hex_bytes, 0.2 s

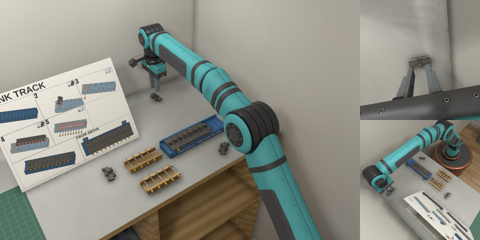R -106 765 1138, 0 100 0, -60 0 80, 24. Camera 824, 0 64 77, 100 0 0

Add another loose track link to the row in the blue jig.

7FF8038C0800800800CB8
